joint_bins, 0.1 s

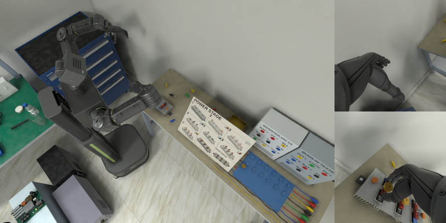R joints 116 19 -129 128 50 -60 114, 429 -28 71, -1 -1 -100, 98 18 -2, 34, tips 13 16 104, 18 62 105, 4 63 105, -11 63 103, -24 65 92. L joints 147 78 -117 119 90 -81 40, 448 331 312, 0 0 -100, -100 0 0, 81, tips 13 10 103, 18 -89 104, 3 -90 105, -11 -90 102, -24 -88 86. Torso joints 675. Base. Camera 183 -784 1211, 21 42 -88, 83 -55 -7

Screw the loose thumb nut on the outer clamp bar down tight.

127 138 126 122 138 159 75 107 128 128 128 128 128 128 128 128 128 128 128 128 128 128 128 128 128 128 128 128 128 128 255 128 128 128 128 128 128 128 128 128 128 128 128 128 128 128 128 128 128 128
